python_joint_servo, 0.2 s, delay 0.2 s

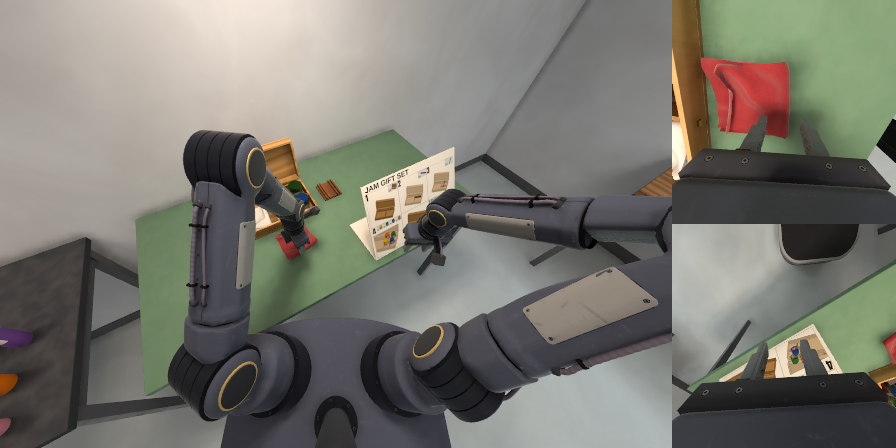R joints 41 19 45 126 -51 45 39, 372 -241 191, 12 0 -99, -1 100 0, 45. L joints -24 54 -23 104 -6 26 139, 456 137 60, 2 2 -100, -83 -56 -3, 48. Torso joints 586. Base. Head 0 55. Camera 45 -1 789, 57 0 -82, 0 -100 0
right.servo_j([0.713, 0.338, 0.778, 2.201, -0.894, 0.785, 0.675])
right.gripper.move(0.045)
left.servo_j([-0.427, 0.948, -0.407, 1.821, -0.097, 0.461, 2.425])
left.gripper.move(0.048)
torso.move(0.586)
base.move(0.000, 0.000, 0.000)
head.move(-0.002, 0.961)

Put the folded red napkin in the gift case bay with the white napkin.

right.servo_j([0.714, 0.338, 0.778, 2.202, -0.894, 0.784, 0.675])
left.servo_j([-0.419, 1.077, -0.419, 1.764, -0.044, 0.378, 2.493])
